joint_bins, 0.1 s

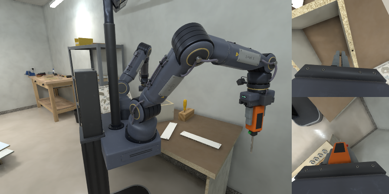R joints 74 24 66 89 -45 76 101, 421 -457 342, 7 -5 -100, 97 -22 8, 42. L joints -8 39 -66 101 30 48 -2, 368 475 198, 1 0 -100, -90 43 -1, 6. Torso joints 583. Base. Camera -194 -764 597, 40 87 -27, 91 -42 -1

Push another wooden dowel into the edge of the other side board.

128 128 128 128 128 128 128 74 131 124 127 131 126 126 123 0 128 128 128 128
